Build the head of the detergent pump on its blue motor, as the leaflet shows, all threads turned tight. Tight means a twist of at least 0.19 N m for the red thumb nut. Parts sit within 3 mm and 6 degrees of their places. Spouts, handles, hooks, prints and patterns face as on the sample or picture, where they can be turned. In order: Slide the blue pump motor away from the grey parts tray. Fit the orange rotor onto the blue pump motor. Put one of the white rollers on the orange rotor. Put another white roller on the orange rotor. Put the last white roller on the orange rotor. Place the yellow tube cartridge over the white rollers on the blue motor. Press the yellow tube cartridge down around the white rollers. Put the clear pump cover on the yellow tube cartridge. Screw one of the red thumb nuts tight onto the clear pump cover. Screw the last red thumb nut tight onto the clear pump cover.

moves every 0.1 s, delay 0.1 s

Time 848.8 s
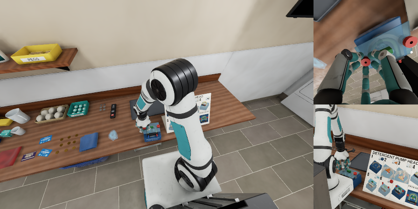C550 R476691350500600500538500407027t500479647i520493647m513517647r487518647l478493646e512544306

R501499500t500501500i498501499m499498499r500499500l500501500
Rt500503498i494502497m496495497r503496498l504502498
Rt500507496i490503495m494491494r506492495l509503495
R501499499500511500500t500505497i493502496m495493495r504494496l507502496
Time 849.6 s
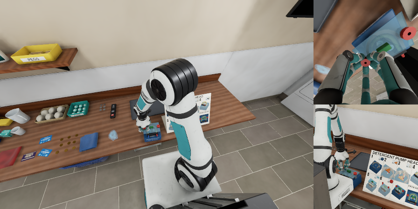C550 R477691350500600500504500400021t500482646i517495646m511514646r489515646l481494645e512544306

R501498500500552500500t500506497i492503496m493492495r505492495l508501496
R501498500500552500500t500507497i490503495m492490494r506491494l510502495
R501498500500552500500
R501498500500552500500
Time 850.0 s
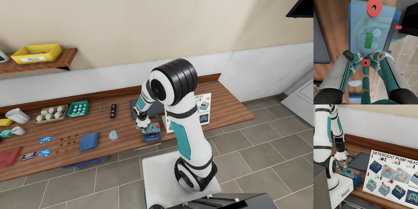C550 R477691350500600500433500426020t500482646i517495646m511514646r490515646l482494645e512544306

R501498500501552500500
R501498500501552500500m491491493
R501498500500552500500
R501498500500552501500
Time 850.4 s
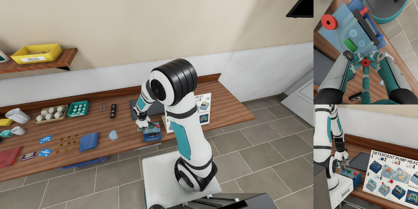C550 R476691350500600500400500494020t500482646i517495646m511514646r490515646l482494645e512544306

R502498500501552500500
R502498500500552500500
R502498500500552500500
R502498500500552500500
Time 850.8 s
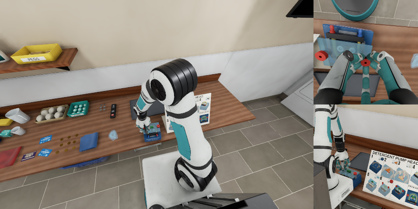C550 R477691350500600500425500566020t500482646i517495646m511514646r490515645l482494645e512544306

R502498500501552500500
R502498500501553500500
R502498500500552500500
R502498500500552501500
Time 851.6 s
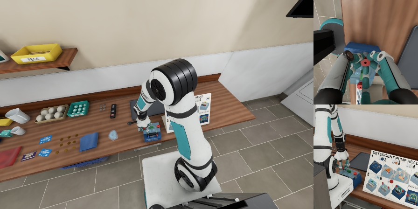C550 R476691350500600500565500576020t500482646i517495646m510514646r489514645l482493645e512544306

R502498499500552500500
R502498499500552500500
R502498499500552500500
R502498499500552500500
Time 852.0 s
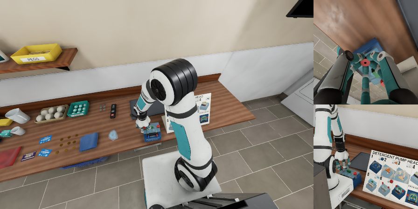C550 R476691350500600500600500509020t500482646i516495646m510514646r489514646l482493645e512544306

R502498499500550500500t500505497i494502497m494495497r504494497l506502497
R501498499500543500500t500501499i498500499m499499499r501499499l502501499
R501498499500532500500t500499500i501500500m501500500r500501500l499500500
R501499499500517500500
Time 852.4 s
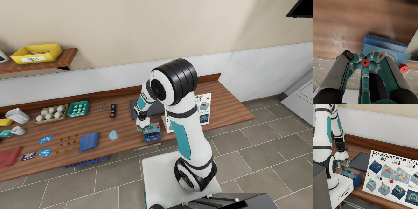C550 R476691350500600500583500444022t500481646i517494646m511515647r489515646l481493646e512544306

R501499499500501500500t500499500i501500500m500501500r499500500
R501498499500484500500t500499500r499500500l499499500
R501498500500470500500t500496500i504499500m501504500r497503500l496498500
R501498500500458500500
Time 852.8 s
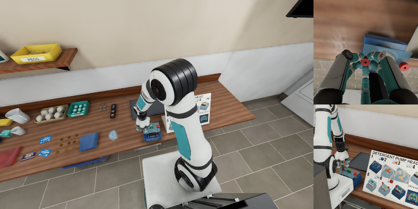C550 R476691350500600500587500450024t500480646i519494647m512516647r488516646l480493646e512544306

R501499499500451500500l498499500
R501499499500449500500t500498500i502499500m502502500
R502499499500448500500i502499500l500501501
R502499499500448500500r500501500
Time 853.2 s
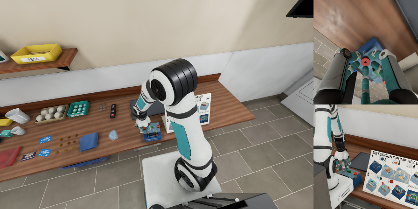C550 R476691350500600500598500520032t500476646i522493646m513519647r486519646l477491646e512544306

R501499499500448500500m501501500
R501499499500448500500
R501499500500448501500
R501499500500448500500
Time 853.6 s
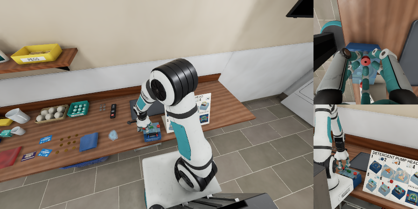C550 R476691350500600500556500583034t500475646i523493646m514520647r486520646l477492647e512544306

R501499499500448500500
R501499499500448500500
R502499499500448500500
R501499499500448500500
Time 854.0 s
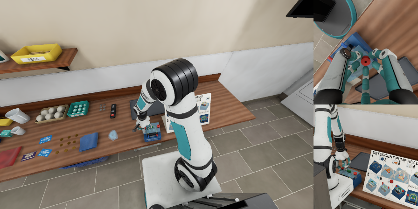C550 R476691350500600500481500598034t500475646i523493646m515520647r486520646l477492647e513544306

R501499499500448500500
R501499500500448500500
R501500500500448500500
R501500499500448500500
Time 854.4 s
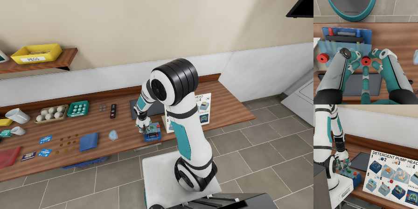C550 R476691351500600500418500557034t500475646i523493646m515520647r486520646l477492647e513544306

R501499499500448500500
R501498499500448500500
R501499499500448500500
R502499499500448500500
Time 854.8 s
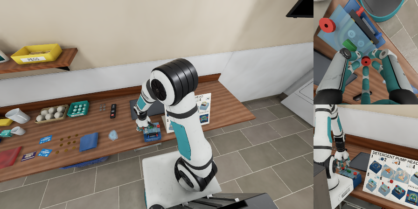C550 R476691350500600500402500483034t500475646i523493646m515520647r486520646l477492647e513544306

R502499500500448500500
R501499500501448500500
R501499499501448500500
R501499499500448500500
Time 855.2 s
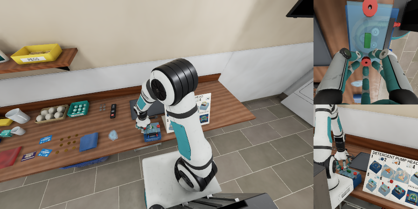C550 R476691351500600500442500418034t500475646i523493646m515520647r486520646l477492647e513544306

R501500499500448500500
R501500499500448500500
R501500499500453500500t500504500i497501500m498497500r502498500l504501500
R501499499500461500500t500505500i496501500m497496500r502497500l505502500
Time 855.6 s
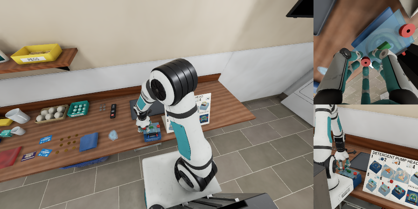C550 R476691350500600500515500401034t500475646i523493646m515520647r486520646l477492647e512544306

R501499499500474500500t500505500i496501500m497496500l505502500
Rt500504500i495501500m497496500r502497500l504501500
Rr502497500
Rt500503498i496501498m497496497r502497498l505502497
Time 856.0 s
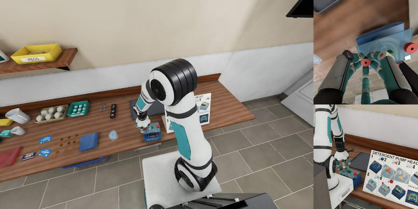C550 R476691350500600500545500411024t500481647i519494647m511516647r488517646l481494647e512544306

Rt500505497i493503496m495493495r504494496l509503495
R502499500500508500500
R502498500500522500500
R501498499500535500500r504494497
R501498499500545500500t500506497i493503496m495493496r505493496l510502495
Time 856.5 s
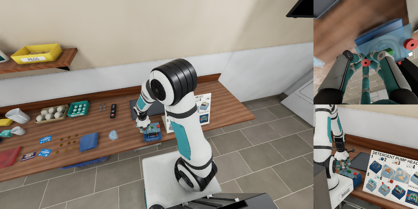C550 R477691350500600500531500405021t500482646i517494646m511515646r488516646l482495646e512544306

R502499500501551500500i492503495m494492495r506492495l511503494
R502499500501552500500t500507497i491504495l512503494
R501498499500552500500t500506497r506491495
R501498500500552501500m493492494
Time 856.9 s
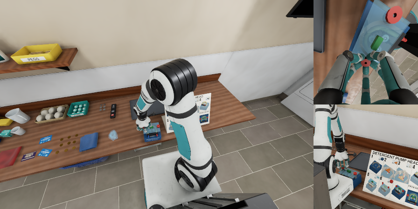C550 R477691350500600500461500408021t500483646i517494646m511515646r489516646l483495646e512544306

R501498500500552500500
R501498499500552500500i491504495l511502494
R501498500500552500500
R501498500500552500500
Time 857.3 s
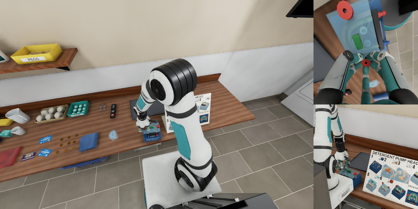C550 R476691350500600500408500462021t500483646i517494646m511515646r489516646l483495646e512544306

R501498500501552500500
R501498500501552500500
R501498500500552500500
R501498500500552501500
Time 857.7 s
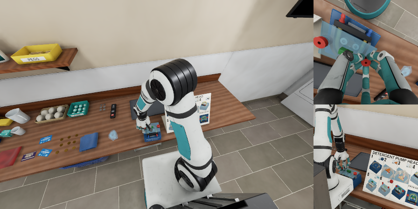C550 R477691350500600500407500538021t500482646i517494646m511515646r489515645l483495646e512544306

R501498500500552501500
R501498500500552500500
R501498500500553500500
R501498500501553500500
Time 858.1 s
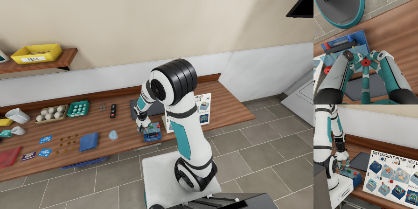C550 R476691350500600500460500592021t500482646i517494646m511514646r489515645l483495646e512544306

R502498500501552500500
R502498500500552500500t500507496i491506494m493493495r504492495l511502494
R502498500500552500500
R502499500500552500500
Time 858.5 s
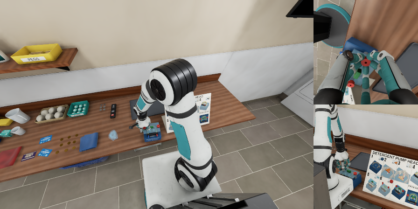C550 R477691350500600500537500593021t500482646i517493646m511514645r489515645l483494646e512544306

R502498500501552500500
R502498500501552500500
R502498500500552500500
R502498500500552500500
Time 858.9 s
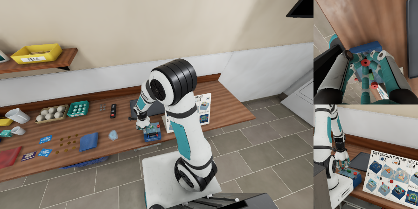C550 R477692350500600500591500541020t500482646i517494645m510514645r488515645l483494646e512544306

R502498499501552500500
R502498499501551500500t500506498i494504497m496495497r505495497l509502496
R502498499500544500500t500502499i498501499m499498499r502498499l503501499
R501498500500535500500t500499500i500499500m501500500r499500500l499500500
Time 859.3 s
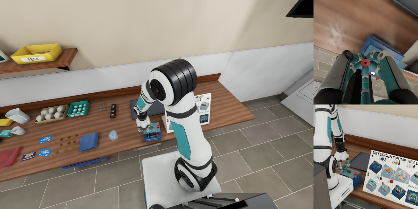C550 R477692350500600500594500465021t500482646i517494645m510514645r488515645l483494646e512544306

R501498500500520500500i501500500r499500500
R501498499501504500500t500499500m500501500
R501498499501487500500i501500499r500500499l500499499
R501498499500473500500t500497499i503499499m501503499r499502499l498498499
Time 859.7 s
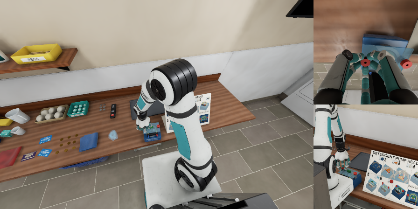C550 R476691350500600500578500438024t500480646i518493646m511515646r487516646l480494647e512544306

R502498499500460500500t500497500i503499500r498503500
R502499499500452500500t500498500i502500500r499502500l498499500
R501499499500449500500t500498501i502500501m502502501l497499501
R501499500500448500500r500501501l498500501
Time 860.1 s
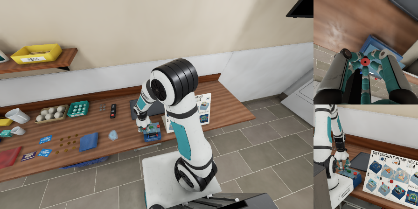C550 R477691350500600500599500487029t500478646i521493645m512518645r485518645l479492646e512544306

R501499500500448500500t500498500i502499501m502502501
R501499499500448500500t500499500r500501501l499500500
R501499499500448500500t500499500i502500501m501501501l499500500
R501499499500448500500r500501500
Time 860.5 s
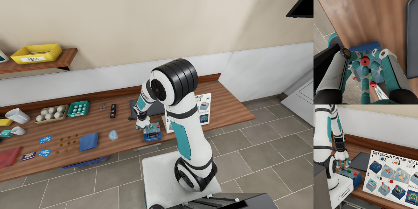C550 R476691350500600500580500561033t500476646i522492646m514520646r485519646l477492647e512544306

R502499499500448500500
R502499499500448500500
R501499500500448500500
R501499500500448500500
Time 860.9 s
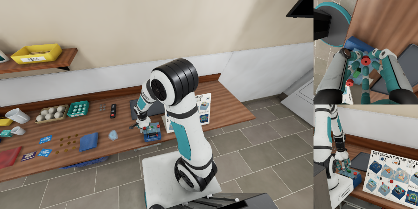C550 R477691350500600500514500599034t500475646i524493647m514520647r485520646l476492647e513544306

R501499499500448500500
R501499499500448499500
R501499499500448499500
R501500499500448500500
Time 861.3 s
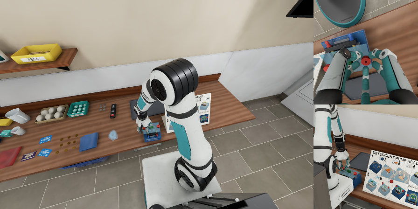C550 R476691350500600500441500580034t500475646i524493647m514520647r485520646l476492647e512544306

R501499499500448500500
R501499499500448500500
R501499499500448500500
R502499499500448500500
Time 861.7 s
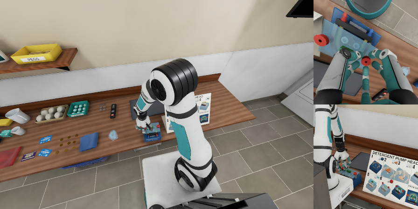C550 R476691350500600500401500515034t500475646i524493647m514520647r485520646l476492647e512544306

R501499500500448500500
R501499500500448500500
R501499499500448500500
R501499499500448500500
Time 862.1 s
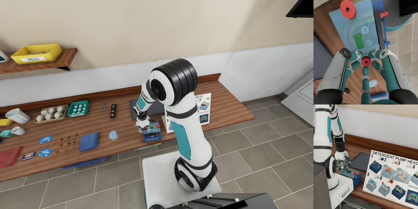C550 R476691351500600500419500442034t500475646i524493647m514520647r485520646l476492647e512544306

R501499499500448500500
R501500499500448500500
R502500499500448500500
R502500499500452500500t500502500i497501500m498497500r502498500l503501500
